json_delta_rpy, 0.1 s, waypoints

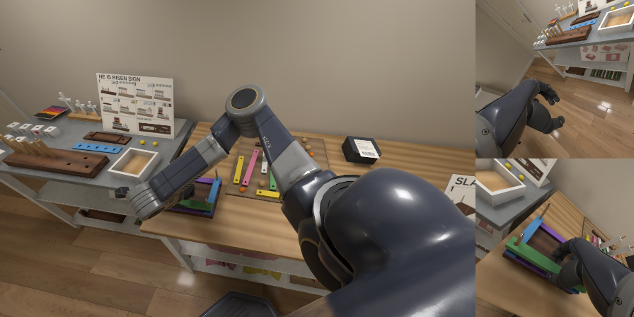R 477 -63 68, 1 0 -100, 72 -69 1, 18, tips 15 31 124, 24 64 125, 7 64 125, -10 43 56, -22 42 51. L 386 411 221, 0 0 -100, -99 -17 0, 32, tips 15 -23 124, 23 -70 125, 7 -70 125, -10 -40 66, -22 -39 59. Base. Head -34 46. Camera 100 -44 622, 57 -39 -72, -56 -83 0

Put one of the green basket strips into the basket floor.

{"right": {"position": {"x": -0.6, "y": 0.6, "z": -8.6}, "rotation": {"roll": 0.2, "pitch": -0.1, "yaw": 0.2}, "grip": 0.03, "thumb": {"thumb_x": 2.3, "thumb_y": 28.4, "thumb_z": -11.2}, "index": {"index_x": -2.1, "index_y": -14.9, "index_z": -5.0}, "middle": {"middle_x": -1.0, "middle_y": -14.8, "middle_z": -6.2}, "ring": {"ring_x": -0.1, "ring_y": 0.3, "ring_z": -0.2}, "little": {"little_x": 0.4, "little_y": 0.0, "little_z": 0.0}}, "left": {"position": {"x": -0.2, "y": -0.9, "z": 0.1}, "rotation": {"roll": 0.0, "pitch": -0.1, "yaw": 0.0}, "grip": 0.34, "thumb": {"thumb_x": 0.0, "thumb_y": 1.2, "thumb_z": -0.2}, "index": {"index_x": 0.0, "index_y": -0.1, "index_z": 0.0}, "middle": {"middle_x": -0.1, "middle_y": -0.3, "middle_z": 0.1}, "ring": {"ring_x": 0.0, "ring_y": -0.8, "ring_z": -0.7}, "little": {"little_x": 0.7, "little_y": 0.2, "little_z": -0.8}}, "base": {"forward": -0.1, "left": -0.3, "turn_left": 0.0}, "head": {"pan": 0.6, "tilt": -0.2}}
